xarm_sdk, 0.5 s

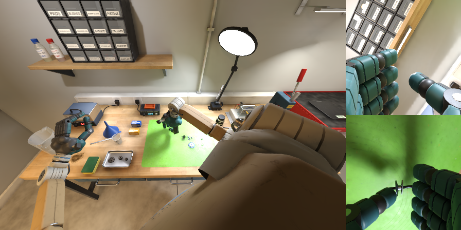R 464 -448 64, 23 -8 -97, 91 -34 25, 24, tips 0 -25 179, 43 25 183, 14 25 183, -14 25 183, -43 25 183. L 711 -25 286, 60 -74 32, -20 -52 -83, 16, tips 0 23 180, 43 -19 183, 14 -19 183, -14 -19 183, -43 -19 183. Camera 76 -62 731, 49 -51 -70, -72 -70 0
right.set_servo_cartesian([464.0, -447.6, 63.8, 165.7, -0.6, 69.8])
right.set_gripper_position(132)
right.move_thumb(0.0, -25.1, 178.8)
right.move_index(42.7, 25.1, 183.2)
right.move_middle(14.2, 25.1, 183.3)
right.move_ring(-14.2, 25.0, 183.2)
right.move_little(-42.7, 25.0, 183.2)
left.set_servo_cartesian([711.4, -25.0, 286.3, -69.0, -27.4, -151.0])
left.set_gripper_position(89)
left.move_thumb(0.0, 22.7, 180.2)
left.move_index(42.7, -19.5, 183.3)
left.move_middle(14.2, -19.5, 183.3)
left.move_ring(-14.2, -19.5, 183.3)
left.move_little(-42.7, -19.5, 183.3)

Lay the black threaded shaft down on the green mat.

right.set_servo_cartesian([467.8, -451.6, 53.9, 180.6, -0.9, 61.0])
right.set_gripper_position(106)
right.move_thumb(0.0, -21.0, 177.8)
right.move_index(42.7, 23.6, 182.6)
right.move_middle(14.2, 23.7, 182.6)
right.move_ring(-14.2, 23.6, 182.6)
right.move_little(-42.7, 23.6, 182.6)
left.set_servo_cartesian([711.8, -25.2, 286.3, -68.9, -27.4, -151.1])
left.move_thumb(0.0, 23.3, 180.2)
left.move_index(42.7, -19.6, 183.2)
left.move_middle(14.2, -19.2, 183.2)
left.move_ring(-14.2, -19.6, 183.2)
left.move_little(-42.7, -19.6, 183.2)
